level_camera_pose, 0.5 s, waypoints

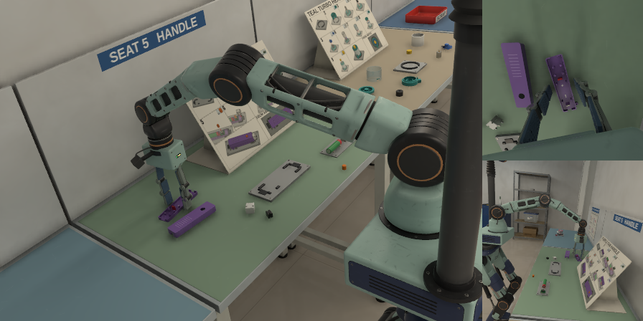R -290 760 1106, 1 100 1, -85 0 52, 56. Base. Camera 785, -7 51 86, 99 14 0
R427690526501600501415500552056 B500500500

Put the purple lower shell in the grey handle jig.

R428690527500600501415500552017
